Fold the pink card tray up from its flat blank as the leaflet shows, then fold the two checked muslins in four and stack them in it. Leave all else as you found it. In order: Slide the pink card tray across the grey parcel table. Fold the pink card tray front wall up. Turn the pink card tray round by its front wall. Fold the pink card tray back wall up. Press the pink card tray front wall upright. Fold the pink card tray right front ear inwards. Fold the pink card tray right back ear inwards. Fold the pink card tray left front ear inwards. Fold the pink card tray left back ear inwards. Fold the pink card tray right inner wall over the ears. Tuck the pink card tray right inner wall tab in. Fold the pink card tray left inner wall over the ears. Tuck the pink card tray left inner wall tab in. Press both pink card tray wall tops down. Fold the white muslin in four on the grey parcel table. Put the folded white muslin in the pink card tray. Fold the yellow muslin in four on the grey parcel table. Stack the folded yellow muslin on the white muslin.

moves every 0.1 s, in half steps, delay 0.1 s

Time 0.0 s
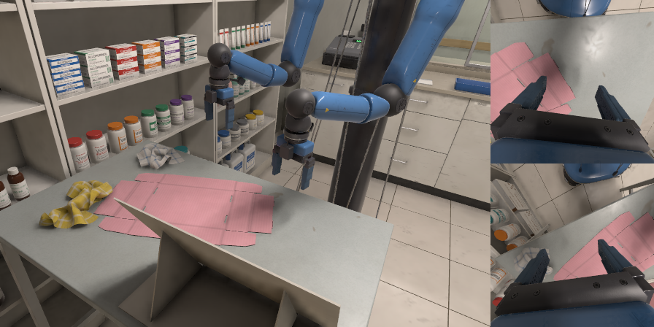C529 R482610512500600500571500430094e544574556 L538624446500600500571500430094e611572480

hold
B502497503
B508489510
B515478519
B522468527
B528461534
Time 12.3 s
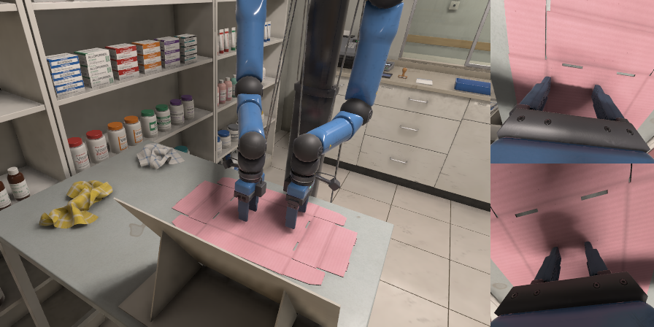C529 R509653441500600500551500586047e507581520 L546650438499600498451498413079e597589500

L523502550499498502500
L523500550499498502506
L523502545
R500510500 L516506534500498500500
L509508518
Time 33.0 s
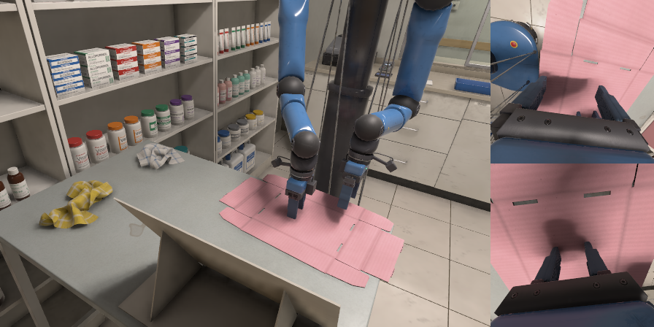C529 R546653446500600500551500586046e544581524 L585641447485596477447473420094e646588518

L516498524477506515500
L513500521476504516500
R500514503 L512506517476502516500
L508510512477502515500
R500516503 L505510507477500515500
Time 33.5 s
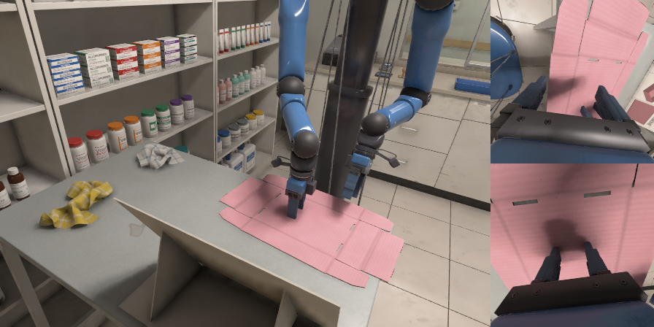C529 R546653446500600500551500586046e544581524 L588643453470585457451448430094e661582532

L505512504477500518500
R500518503 L505512504477500518500
L502512501476500516500
R500520503 L498512496477500515500
L493512489483500514500
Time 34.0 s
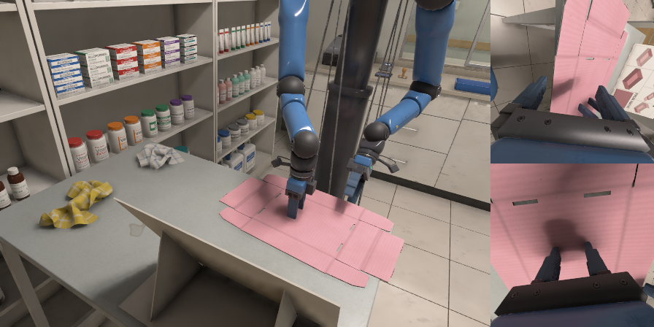C529 R546653446500600500551500586046e544581524 L589646453459570441460428443094e670577536

L489510485488500511500
L492506488493500505500
hold
hold
hold
L497496495
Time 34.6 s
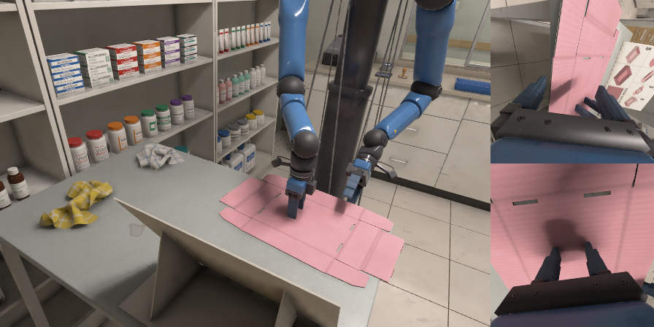C529 R546653446500600500551500586046e544581524 L587647452456564437463423447094e669578536

L495492491
L493486489
L492482488
L492480488
L490476487
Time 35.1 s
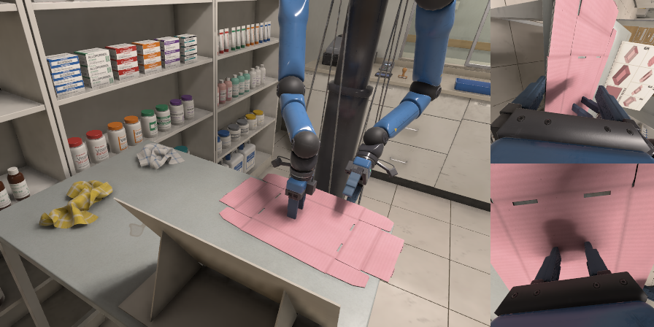C529 R546653446500600500551500586046e544581524 L586643450456565437463424447094e668578536

L488476483
L487478481
L488480483
L489484485
L492490488
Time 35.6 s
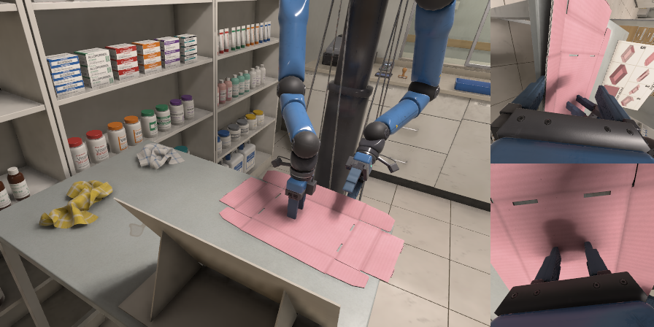C529 R546653446500600500551500586046e544581524 L585638448457565438462424447094e667579536

L492494491
hold
hold
L492498488504500498500
L489498485511500493500
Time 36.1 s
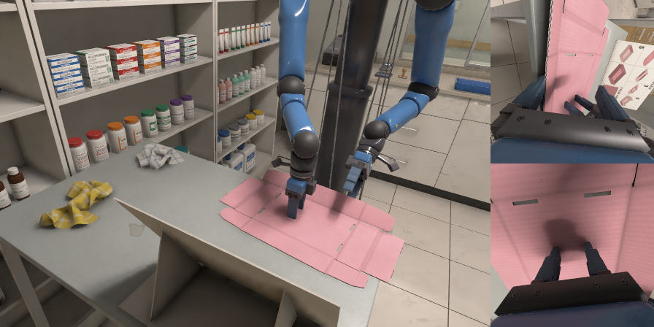C529 R546653445500600500551500586046e544581524 L584638448457566438462425446094e666579535

L487498481517500488500
L485500480520500485500
L484502479523500485500
L485502480524500484500
L485502480524500484500
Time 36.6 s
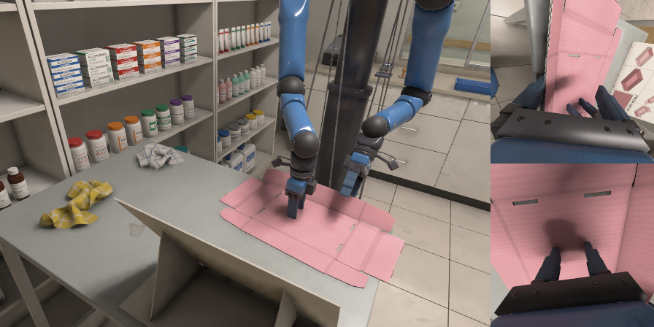C529 R546653445500600500551500586046e544581524 L582638444466581453453442434094e655584528

L485506480524500484500
L485506480525498482500
L487506481525498482500
L487508481524500484500
L488510483524500484500
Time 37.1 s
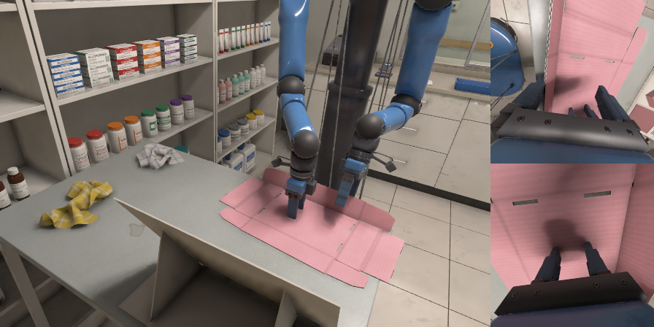C529 R546653445500600500551500586046e544581524 L580640441482595474445469423094e642588514

L490512484525498482500
L490512484523498482500
L488510483521500484500
L491506482520500485500
L495502481512500492500
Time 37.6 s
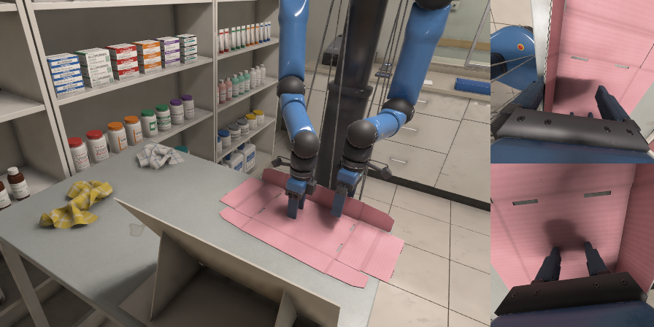C529 R546653445500600500551500586046e544581524 L578643438498600497442496419094e629588499

L498498477
L495496478
L491498480
L487502479
L487504479
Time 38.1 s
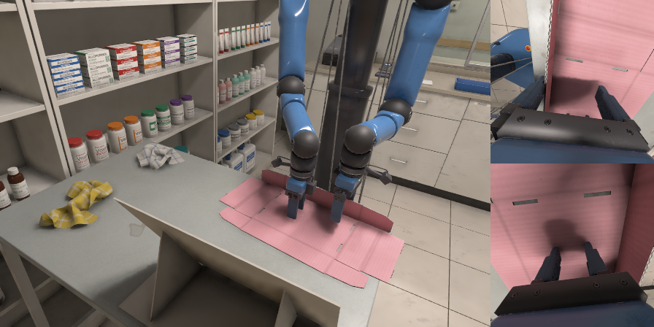C529 R546653445500600500551500586046e544581524 L576642434500600501442500418094e626587495

L490504481
L492504485
L495502488
hold
L496502492
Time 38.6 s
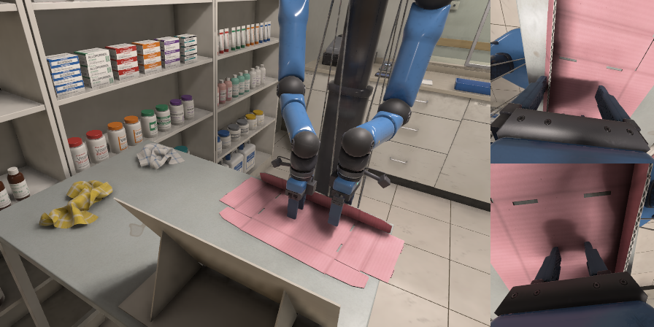C529 R546653445500600500551500586046e544581524 L575643432500600501442501418094e625587493

hold
hold
L500500497
L502498501
L506498505
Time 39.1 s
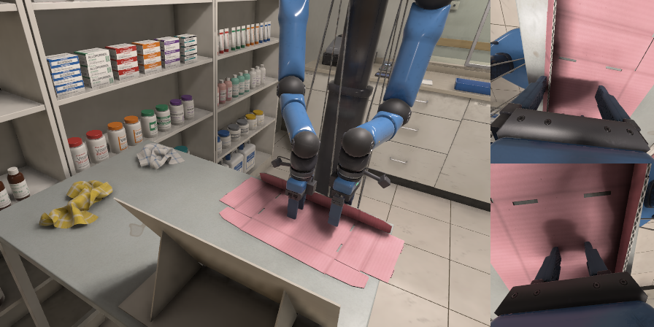C529 R546653445500600500551500586046e544581524 L575643432500600501442501418094e625587494

L508498509
L509498510
L511498512
L510500513
L510502513
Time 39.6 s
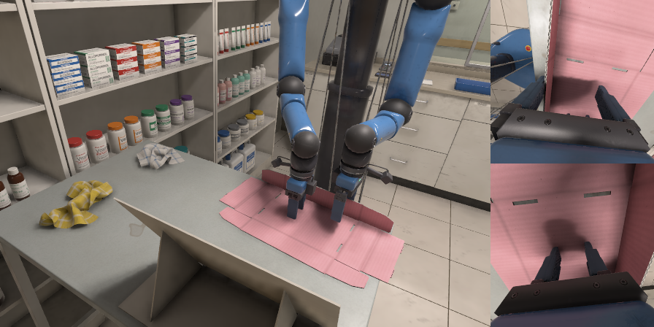C529 R546653445500600500551500586046e544581524 L578642436500600500442500418094e628588498

L507502511
L505502507
hold
hold
hold
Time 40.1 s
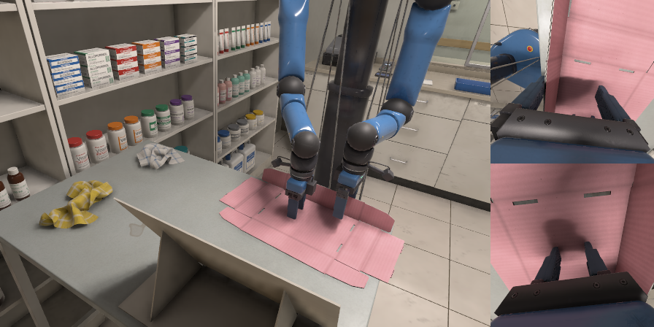C529 R546653445500600500551500586046e544581524 L580642438500600500442500418094e630588500

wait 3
L498502496
hold
hold
L497500495
L493500489
L490500484
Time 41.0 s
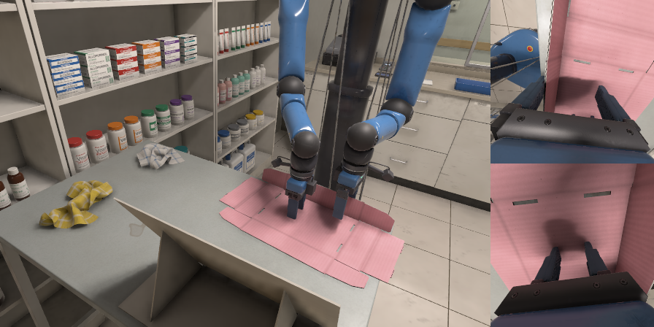C529 R546653445500600500551500586046e544581524 L579642438500600500442500418094e629588499

L488500480
L487502479
L487502479
L485504477
L485506477
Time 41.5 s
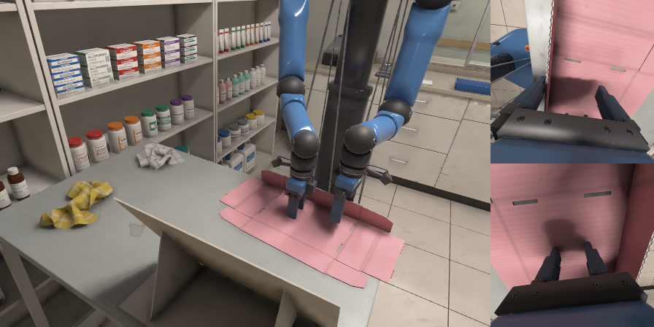C529 R546653445500600500551500586046e544581524 L576642433500600501442500418094e626587495

L487510479
L487510479
L488510483
L492508485
hold
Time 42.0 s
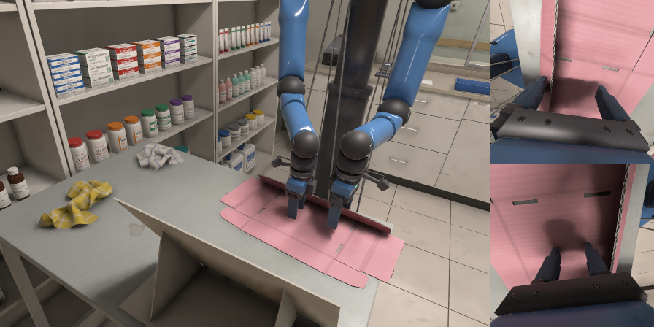C529 R546653445500600500551500586046e544581524 L573644429500600501442501418094e623586491

hold
L497502495
hold
L498502496499502502495
L500502500
L506500505500500500485
L511500515
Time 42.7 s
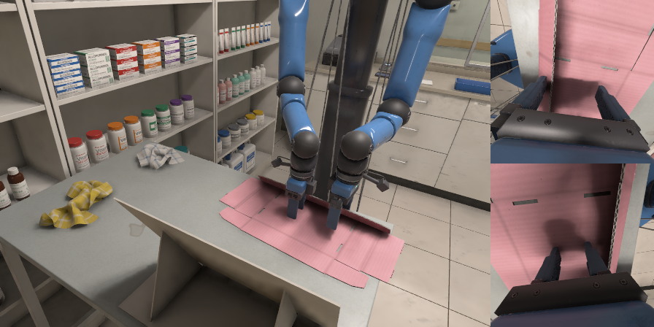C529 R546653445500600500551500586046e544581524 L574644430500600501442501419087e624587492

L515498520497500500483
L518496523
L519498524500500500486
L519504527
L519508527500500500484
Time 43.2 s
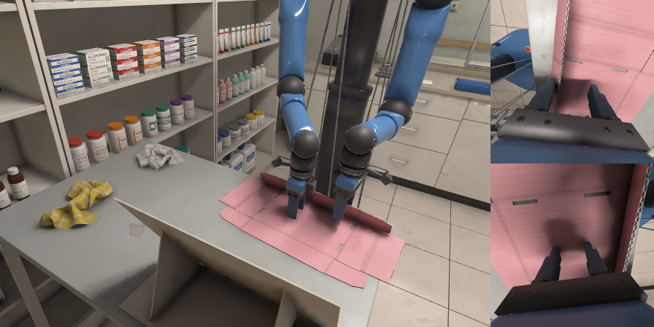C529 R546653445500600500551500586046e544581524 L578643436500600500442500419056e629588499

L523512529
L523512529500500500491
L518512525
L512510517
L506510508
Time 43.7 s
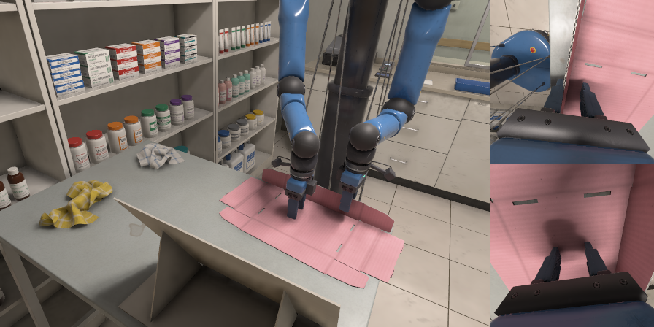C529 R546653445500600500551500586046e544581524 L584645445500600500442500419034e635589506

hold
hold
hold
R502502504 L498504499497500503500
R502480504 L500502500493500505500
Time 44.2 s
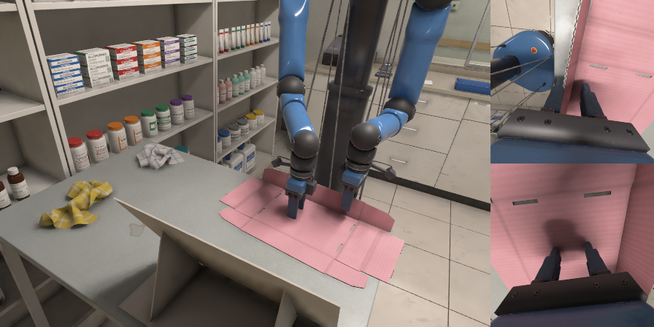C529 R546653446500600500551500586047e544581524 L585645445499600500442499419034e635589507

R500446500 L502500501491500505500
R498420499 L502498504488500508500
R496416502 L505496507488500508500
R489424507 L505494507488500508497
R463454519 L503494505490498509497
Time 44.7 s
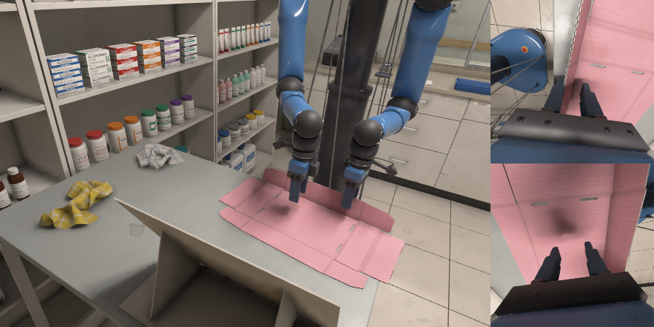C529 R545634447500600499551501586047e543582527 L585644446493599489442487420033e641589513

R435482532 L502494504490498509497
R424494538 L502494504489500507497
R423494540 L501496506492500504500
R424494541 L494498508
R424492541 L484500513
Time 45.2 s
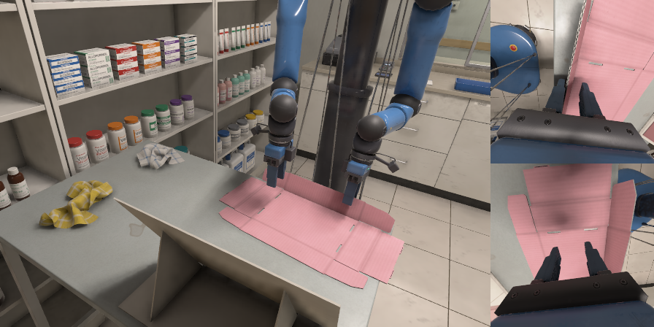C529 R525631457500600500551500586047e538585535 L585643447487597482444478420030e645588518

R426492540 L475500518
R426494540 L467502524500500500496
R424496538 L463502526
R423494540 L463500526
R424494541 L464500527
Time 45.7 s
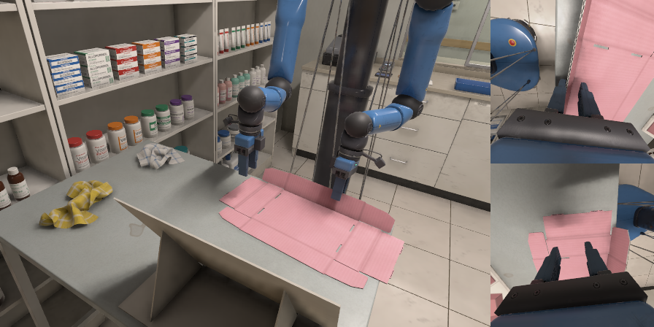C529 R501629469500600500550500586047e534586540 L575643454488597481444478420026e645588515

R428494539 L465500526502500501497
R443494531 L472500518
R459496521 L481500513
R478498511 L491500508
hold
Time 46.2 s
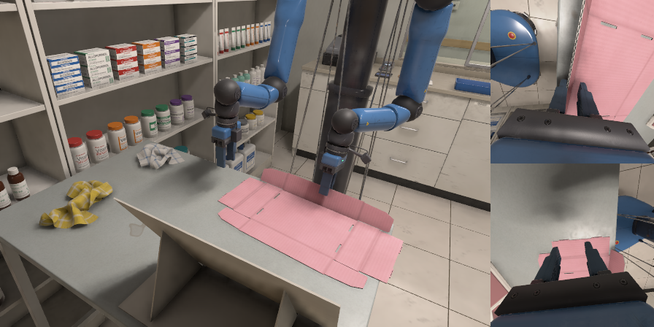C529 R490628475500600500551500586047e531586542 L569643458487598482444478420023e644588513

hold
hold
hold
R499500502
L500498503
hold
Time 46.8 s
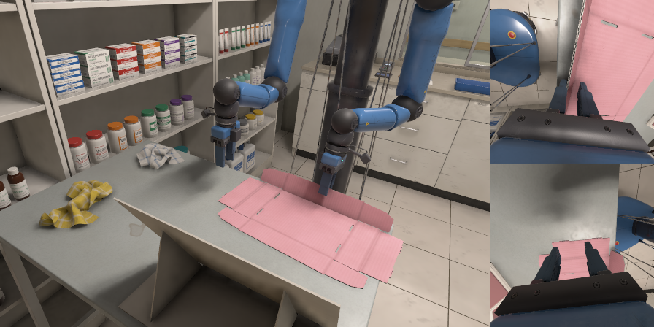C529 R489628475500600500551500586047e531586542 L569643459487598482444478420023e644588513

hold
hold
L502500501496502502497
L502500501495502503500
L502502501492500506500
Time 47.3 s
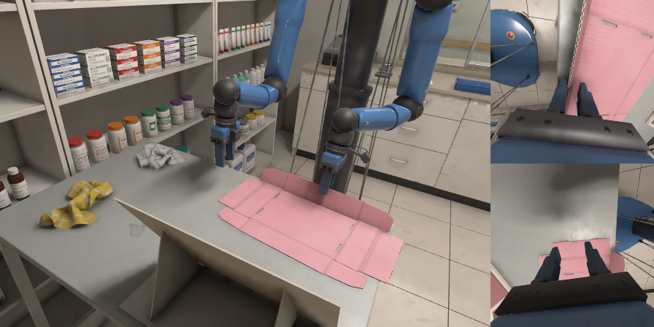C529 R490628475500600500551500586047e531586542 L570643459486597480443475421020e646588514

L502502501491500508493
L502500501492500506500
L502500501493500505500
hold
hold
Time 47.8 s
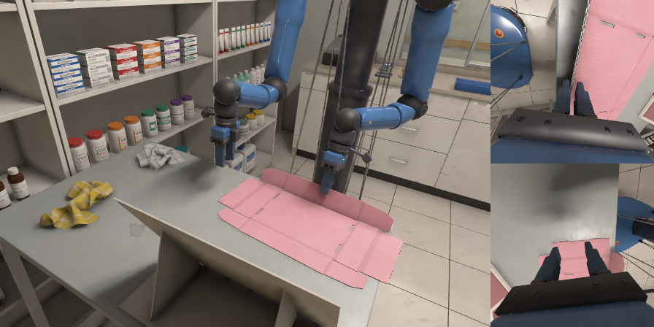C529 R490628475500600500551500586047e531586542 L570643459481595474445467423013e650587516

hold
L500498500500500500497
hold
L502500501
hold
L500500500500500500497
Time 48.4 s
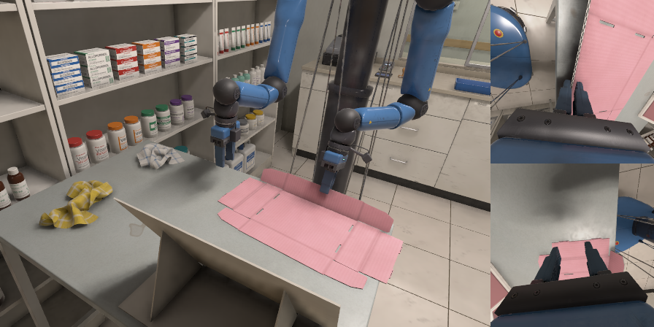C529 R490628475500600500551500586047e531586542 L570643459481595474445467423010e650587516

hold
L500500500500500500497
hold
hold
hold
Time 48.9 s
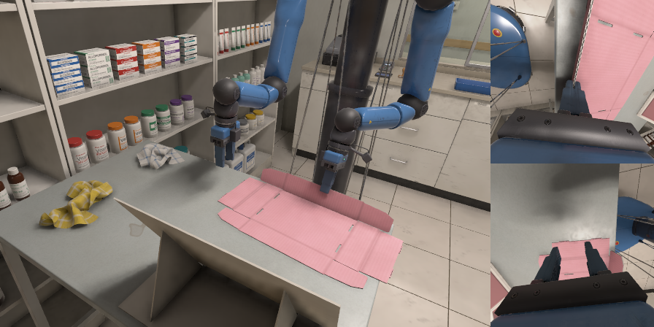C529 R490628475500600500551500586047e531586542 L570642459480594473445467423002e650587516

L496502505503494497500
L490502509503486497507
L481502513504476498500
L476502516507468498500
L473502514507466498507
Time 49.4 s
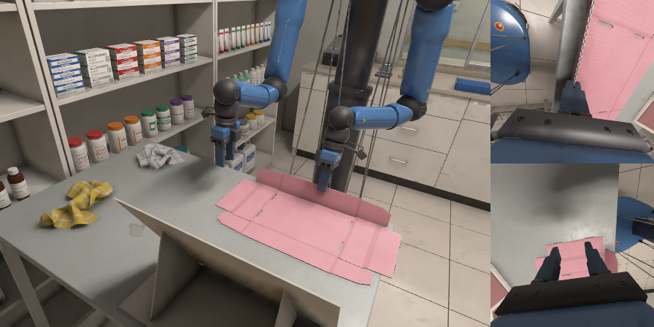C529 R490628475500600500551500586047e531586542 L566642462487595472458469415003e646588512

L471502513506466499500
L471500513506466499500
L473500511506466499500
L471500507506466499500
L469500506506468499500
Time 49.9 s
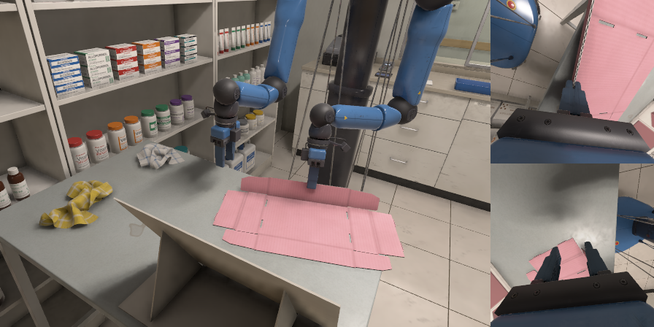C529 R490628475500600500551500586047e531586542 L557642465498596474491474404003e635589507

L469500503507468501500
L470500501507466501507
L472500500504466501500
L471500497504468501500
L471498494506466502500
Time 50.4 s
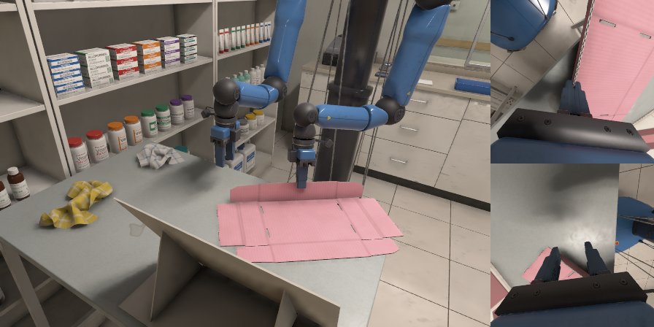C529 R490628475500600500551500586047e531586542 L549642464505598479522478405003e623588503

L472498493506466502500
L472498493505468504500
L474500491503468503500
L475500490503468503500
L475498487505468504500
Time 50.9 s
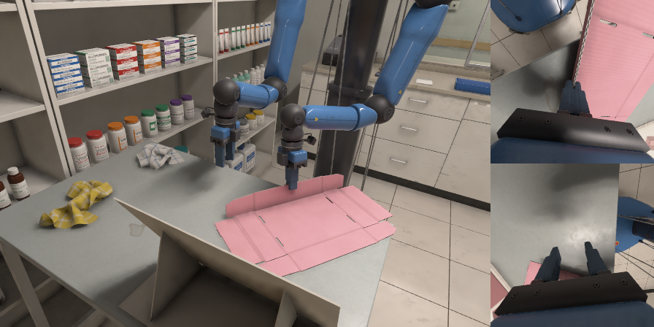C529 R490628475500600500551500586047e531586542 L542642462509598484548482414003e612585499

L476498485505466504500
L477500484505466504500
L478500482505468504500
L480498481503468503500
L481498479502466504500
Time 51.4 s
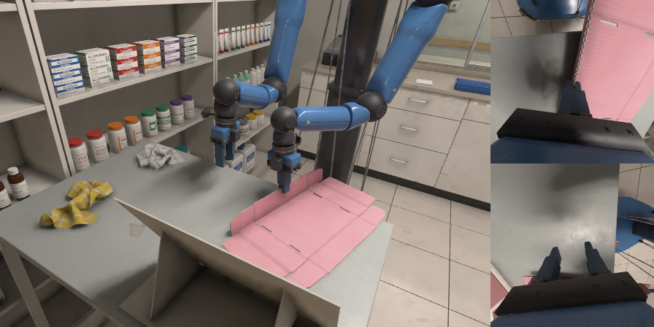C529 R490628475500600500551500586047e531586542 L536642457511599491574486434003e603582494

L482500477503466505500
L485500477503468505500
L486498476501468506500
L489498475501466506500
L489498475501466506500
